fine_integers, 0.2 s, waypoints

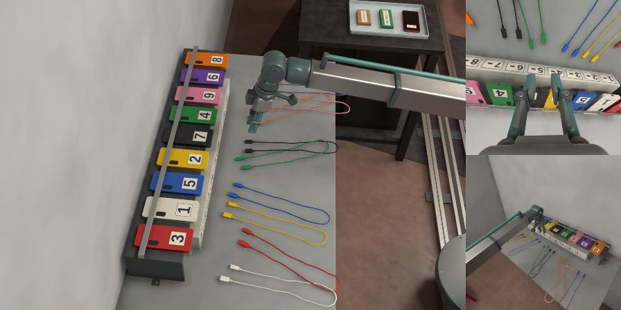R 982 13 202, 23 6 -97, -22 98 1, 24. Base. Camera 903 1226 1434, 8 -66 -75, -99 -11 0
98237,1284,20228,-3164,28818,566,2436,0,0,0

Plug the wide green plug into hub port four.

98232,1384,13428,-3838,28036,716,2436,1,-22,-1
